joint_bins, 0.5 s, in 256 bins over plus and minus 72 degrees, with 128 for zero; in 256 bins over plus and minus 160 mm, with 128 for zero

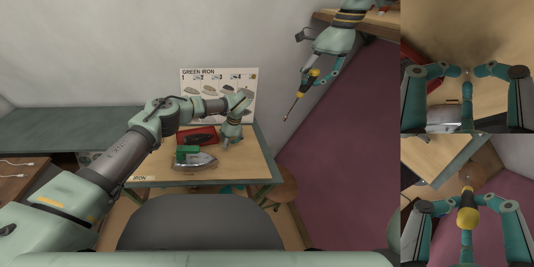R joints 129 40 -126 62 -101 119 -135, 559 -388 335, 0 0 -100, 34 -94 0, 25, tips 0 -19 145, 19 10 145, -19 10 146. L joints 84 -13 -99 55 -120 97 -49, 518 -142 28, 0 0 -100, 2 -100 0, 23, tips 0 20 133, 17 -9 133, -17 -10 133. Torso joints 389. Base. Camera 106 -3 562, 67 0 -75, 0 -100 0

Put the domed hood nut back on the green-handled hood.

128 128 128 128 128 128 128 18 128 127 129 128 128 128 128 128 128 125 128 130 128 124 128 128 42 128 128 128 128 128 128 128 128 128 127 128 128 128
